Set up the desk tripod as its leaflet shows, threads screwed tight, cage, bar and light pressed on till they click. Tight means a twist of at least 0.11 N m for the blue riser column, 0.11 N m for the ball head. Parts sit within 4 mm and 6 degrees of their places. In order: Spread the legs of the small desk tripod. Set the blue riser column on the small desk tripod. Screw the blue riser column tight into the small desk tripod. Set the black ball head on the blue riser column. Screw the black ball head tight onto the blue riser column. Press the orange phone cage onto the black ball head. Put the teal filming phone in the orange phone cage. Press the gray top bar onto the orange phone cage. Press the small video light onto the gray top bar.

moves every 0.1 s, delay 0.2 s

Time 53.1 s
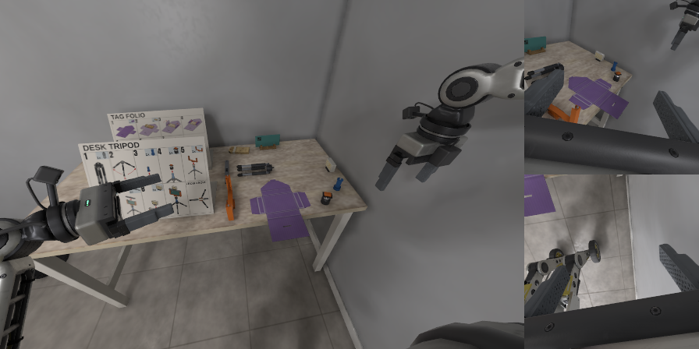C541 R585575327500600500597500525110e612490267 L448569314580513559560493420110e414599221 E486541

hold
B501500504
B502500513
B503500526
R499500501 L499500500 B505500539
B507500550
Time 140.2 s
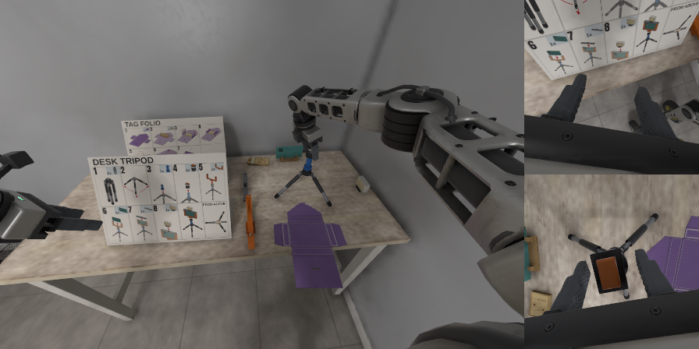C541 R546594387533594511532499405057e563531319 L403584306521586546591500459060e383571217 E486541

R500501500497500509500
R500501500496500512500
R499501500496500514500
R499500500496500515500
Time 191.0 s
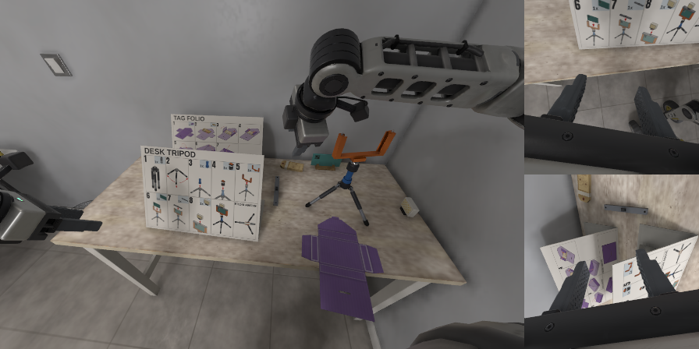C541 R520557347493584554510554417058e597517303 L403584305521586547591500459060e384571219 E486541

B506500531
B503500514
R502499500 L501500501 B502500507
L501500501 B504500513
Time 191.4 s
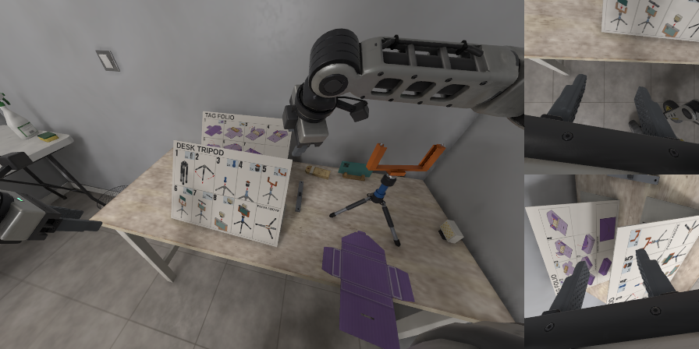C541 R520557347493584554510554417058e595517305 L403585306521586547591500459060e384571217 E486541

R500500500 B507500526
L499500500 B510500538
R498501500 B513501548
L499500499 B516501556
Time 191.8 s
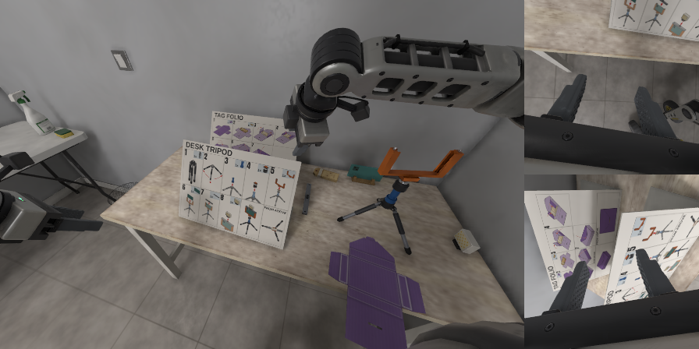C541 R520557347493584554510554417058e595517305 L403584306521586547591500459060e383571217 E486541

B518501564
B519501570
B520501574
R499499500 B520501576
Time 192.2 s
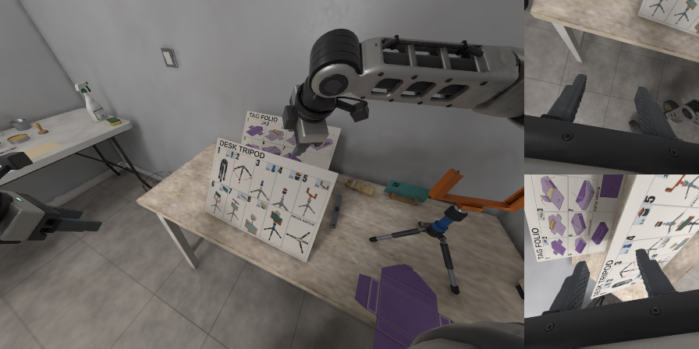C541 R520557347493584554510554417058e595517305 L403584305521586547591500459060e383571217 E486541

B521502577
B521502576
B520502574
B518501569
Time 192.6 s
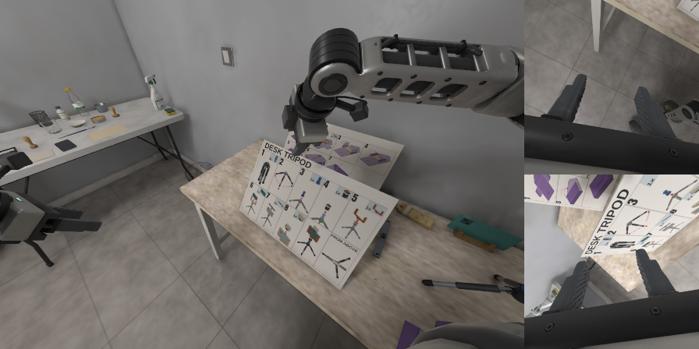C541 R520557347493584554510554417058e595517306 L403584305521586547591500459060e383571217 E486541

B517501563
B515501555
B512501546
R501500499 B509500536
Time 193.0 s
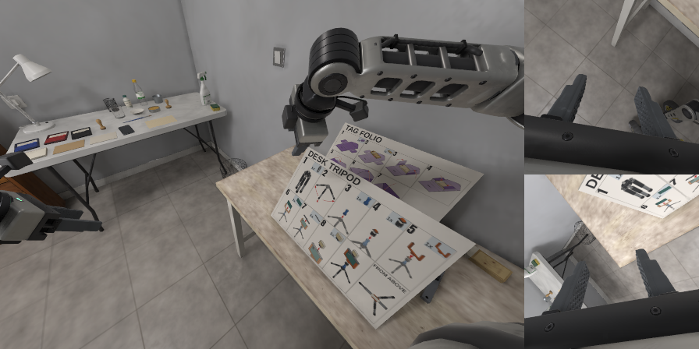C541 R520557347493584554510554416058e595517305 L403584305521586547591500459060e383571217 E486541

L501500500 B507500525
B504500514
R501500501 L501500501
R501500500
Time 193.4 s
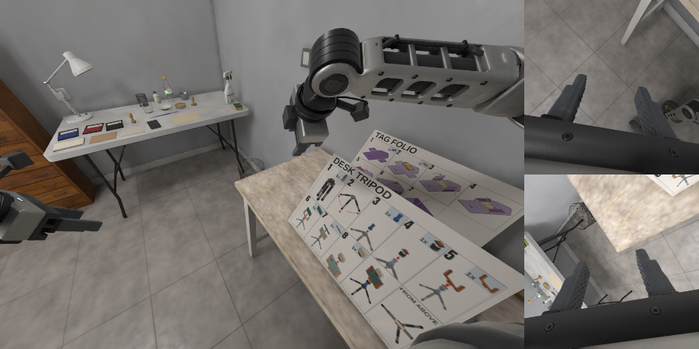C541 R520557347493584554510554417058e595517305 L403585306521586546591500459060e384571217 E486541

hold
hold
R500500500
hold
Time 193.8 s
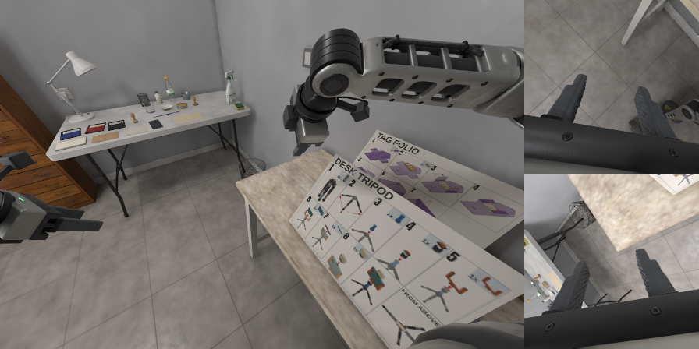C541 R520557347493584554510554417058e595517305 L403585306521586546591500459060e383571217 E486541

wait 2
R506501497499496501477
R514503492497491503500
R528505485495487504500
R540507480495486504500
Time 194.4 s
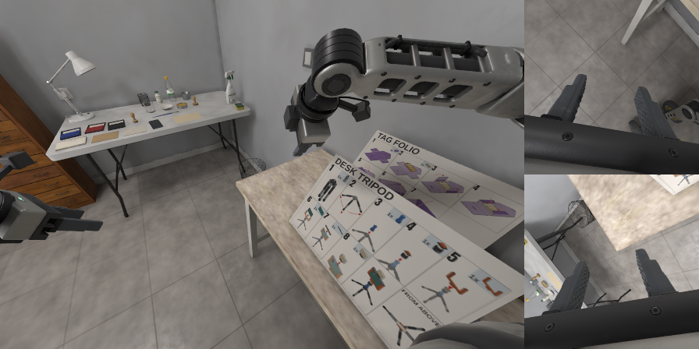C541 R522557346490585552513553416036e600519302 L403585306521586546591500459060e384571217 E486541

R546507477495486504500
R547508476494486503500
R547507476494485502500
R547507476494485502500
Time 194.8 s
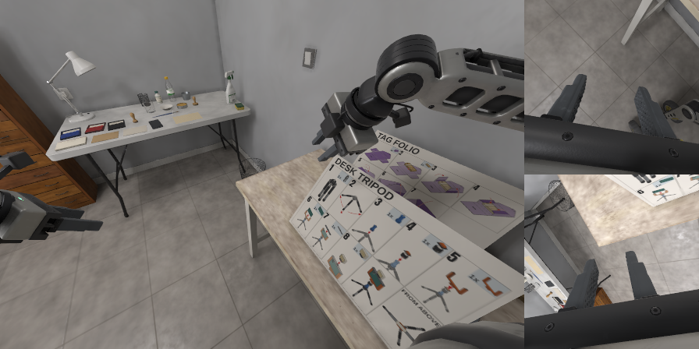C541 R542561336473587540530547417035e619527281 L403584306521586547591500459060e383571217 E486541

R547507476494485503500
R548507476493484502500
R548506476493483501500e505513463
R548506476492483501500
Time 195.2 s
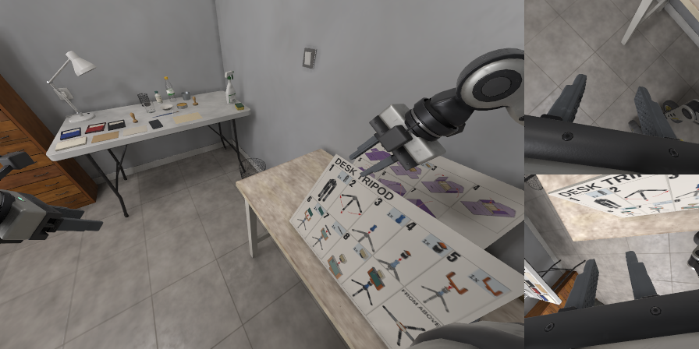C541 R561563327463589527544543421035e628533257 L403585306521586547591500459060e383571217 E486541

R547506476492483501500
R547507477492483500500
R546506478492482500500
R545505478492482499500
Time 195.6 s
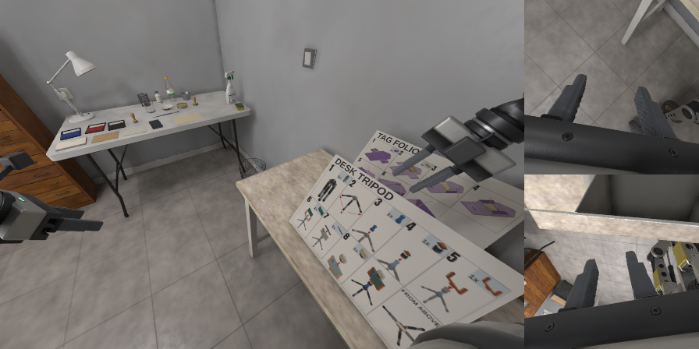C541 R581566316456590507562536430035e629537246 L403585306521586547591500459060e383572217 E486541

R544505478492483499500
R543505479492483498500
R543504480492482497500e501488503
R542504481492482497500e500480504 Le499499499
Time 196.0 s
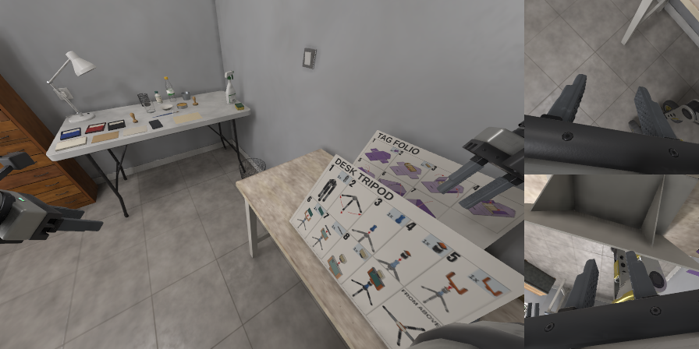C541 R601568307457589486578529445035e629536245 L403585306521586547591500459060e384572217 E486541

R538504482492484497500e499476505
R534504485493485497500e499475507
R534503485493485497500e498473508
R537503484493484496500e497475509
